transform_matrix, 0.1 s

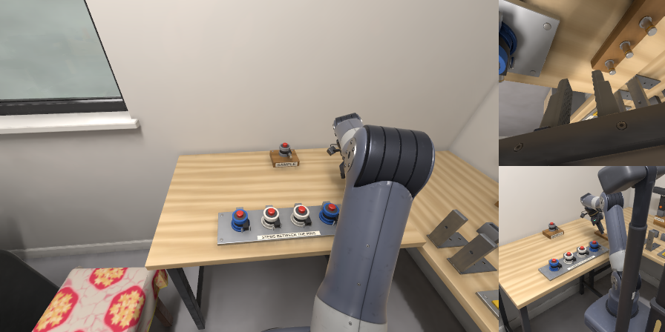R 480 -263 97, -33 -30 -89, 67 -74 0, 27. Base. Camera 27 145 584, 78 -7 -62, -9 -100 0
matrix: 0.665 0.668 -0.333 0.480 0.596 -0.744 -0.301 -0.263 -0.449 0.002 -0.893 0.097; gripper: 0.027
base: 0.000 0.000 0.000

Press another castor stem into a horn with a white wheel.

matrix: 0.524 0.760 -0.384 0.500 0.609 -0.650 -0.456 -0.281 -0.596 0.005 -0.803 0.100
